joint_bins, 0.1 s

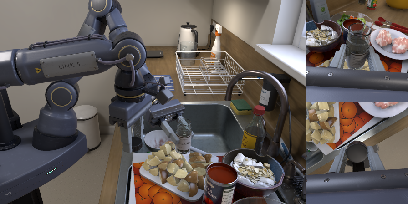R joints -38 62 21 38 -32 97 -146, 495 159 373, 0 0 -100, 29 -96 0, 41. L joints 56 15 33 122 121 28 14, 530 311 329, 91 -24 -34, -25 -97 0, 41. Torso joints 533. Camera 877 -165 735, -62 64 -45, 72 70 0

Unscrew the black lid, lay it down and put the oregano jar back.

130 133 127 131 128 120 133 72 125 130 121 122 143 126 119 72 128
